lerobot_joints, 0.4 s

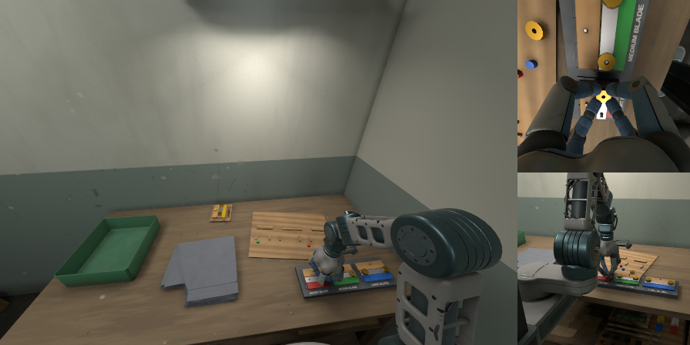R joints 86 -90 15 129 0 36 -136, 371 -149 59, 0 0 -100, -75 66 0, 17, tips 0 -18 156, 18 0 156, 0 18 156, -18 0 156. Torso joints 577. Base. Camera 29 152 772, 85 -10 -52, -12 -99 0
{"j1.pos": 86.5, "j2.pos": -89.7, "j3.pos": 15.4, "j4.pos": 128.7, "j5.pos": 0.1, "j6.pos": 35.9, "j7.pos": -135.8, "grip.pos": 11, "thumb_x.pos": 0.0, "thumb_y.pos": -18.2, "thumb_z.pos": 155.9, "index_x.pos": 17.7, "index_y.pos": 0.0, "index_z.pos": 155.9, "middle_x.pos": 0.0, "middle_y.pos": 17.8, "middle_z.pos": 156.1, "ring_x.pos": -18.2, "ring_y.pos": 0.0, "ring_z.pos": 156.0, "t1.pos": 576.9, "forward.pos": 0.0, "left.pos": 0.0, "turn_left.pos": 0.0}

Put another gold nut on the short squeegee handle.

{"j1.pos": 85.6, "j2.pos": -88.8, "j3.pos": 15.0, "j4.pos": 129.4, "j5.pos": 0.0, "j6.pos": 35.8, "j7.pos": -93.3, "grip.pos": 1, "thumb_x.pos": 0.0, "thumb_y.pos": -1.7, "thumb_z.pos": 147.0, "index_x.pos": -7.9, "index_y.pos": 0.0, "index_z.pos": 140.0, "middle_x.pos": 0.0, "middle_y.pos": -8.8, "middle_z.pos": 139.2, "ring_x.pos": 8.4, "ring_y.pos": 0.0, "ring_z.pos": 139.6, "t1.pos": 576.4, "forward.pos": 0.0, "left.pos": 0.0, "turn_left.pos": 0.0}
